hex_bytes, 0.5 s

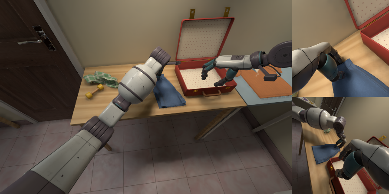R 323 429 418, -14 99 10, -77 -17 62, 44, tips 21 26 153, 30 90 155, 6 91 154. L 75 578 604, 0 100 -1, 12 -1 -99, 35, tips 21 -30 153, 30 -85 154, 6 -85 154. Base. Head -6 54. Camera 600, 0 81 59, 100 0 0

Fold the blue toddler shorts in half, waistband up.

8008008008008008009F980080080080080080080080080080484D7FB800800800D4A8077CE8027FF86180180186A801800800800800800
